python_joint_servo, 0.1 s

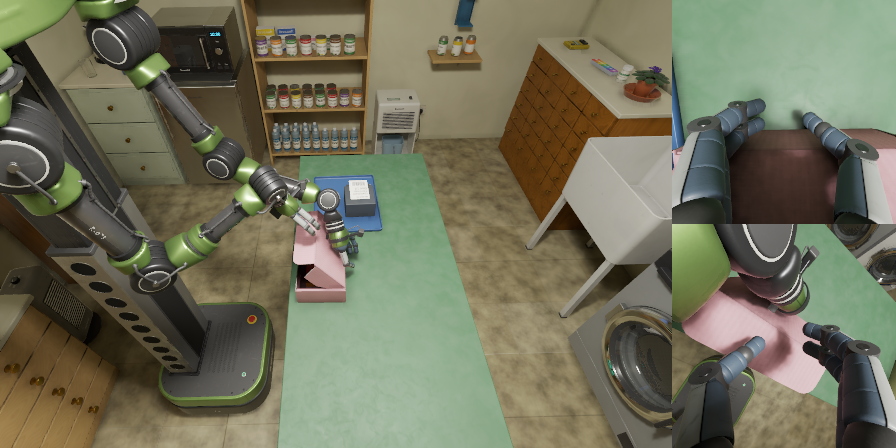R joints -29 3 113 23 -97 76, 501 14 1089, 55 -1 -84, 54 -76 36, 41, tips 0 -30 145, 12 28 147, -12 28 147. L joints -14 21 57 42 -60 72, 638 32 901, 38 -1 -93, -13 -99 -4, 41, tips 0 29 145, 12 -28 147, -12 -29 146. Torso joints 816. Base. Camera 577 -684 1870, 1 67 -74, 100 -2 -1
right.servo_j([-0.502, 0.052, 1.974, 0.398, -1.691, 1.331])
right.gripper.move(0.041)
right.move_thumb(0.000, -0.030, 0.145)
right.move_index(0.012, 0.028, 0.147)
right.move_middle(-0.012, 0.028, 0.147)
left.servo_j([-0.239, 0.360, 0.998, 0.729, -1.044, 1.258])
left.gripper.move(0.041)
left.move_thumb(0.000, 0.029, 0.145)
left.move_index(0.012, -0.028, 0.147)
left.move_middle(-0.012, -0.029, 0.146)
torso.move(0.816)
base.move(0.000, 0.000, 0.000)

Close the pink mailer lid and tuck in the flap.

right.servo_j([-0.501, 0.046, 1.965, 0.401, -1.681, 1.318])
right.gripper.move(0.073)
right.move_thumb(0.000, -0.049, 0.145)
right.move_index(0.012, 0.048, 0.147)
right.move_middle(-0.012, 0.048, 0.147)
left.servo_j([-0.239, 0.353, 1.006, 0.728, -1.045, 1.258])
left.gripper.move(0.075)
left.move_thumb(0.000, 0.050, 0.145)
left.move_index(0.012, -0.049, 0.147)
left.move_middle(-0.012, -0.049, 0.146)
